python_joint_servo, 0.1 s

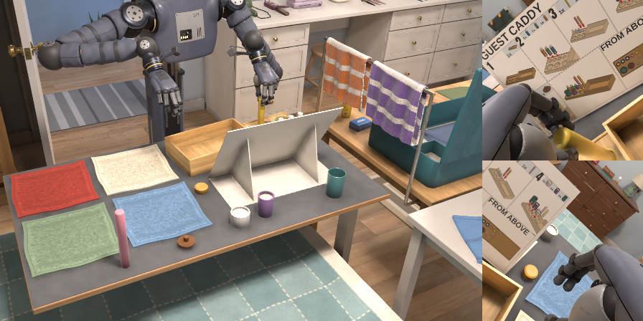R joints 41 78 -43 141 44 -74 64, 441 -277 232, 14 0 -99, 99 -2 14, 36, tips 15 21 124, 24 72 126, 7 73 126, -10 40 66, -22 39 59. L joints 36 15 -37 122 16 -108 39, 494 69 196, 1 -2 -100, -99 12 -1, 17, tips 15 -29 124, 24 -61 126, 5 -60 125, -10 -43 56, -22 -42 51. Torso joints 731. Base. Camera 1792 -1029 1004, -67 52 -53, 60 80 3
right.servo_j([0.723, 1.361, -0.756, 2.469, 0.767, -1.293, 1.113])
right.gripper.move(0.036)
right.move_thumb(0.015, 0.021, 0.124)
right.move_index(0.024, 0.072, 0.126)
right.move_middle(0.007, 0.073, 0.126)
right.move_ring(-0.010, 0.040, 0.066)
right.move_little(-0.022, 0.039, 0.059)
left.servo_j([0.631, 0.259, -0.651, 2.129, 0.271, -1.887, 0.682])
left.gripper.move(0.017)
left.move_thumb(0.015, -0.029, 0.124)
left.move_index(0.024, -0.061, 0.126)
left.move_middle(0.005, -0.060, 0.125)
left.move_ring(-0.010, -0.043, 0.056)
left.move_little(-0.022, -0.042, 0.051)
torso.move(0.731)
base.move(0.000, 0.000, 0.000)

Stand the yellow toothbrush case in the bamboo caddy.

right.move_middle(0.007, 0.072, 0.126)
left.servo_j([0.624, 0.262, -0.653, 2.130, 0.267, -1.879, 0.683])
left.gripper.move(0.002)
left.move_thumb(0.015, -0.045, 0.120)
left.move_index(0.022, -0.053, 0.122)
left.move_middle(0.005, -0.053, 0.122)
left.move_ring(-0.011, -0.043, 0.056)
left.move_little(-0.021, -0.041, 0.052)
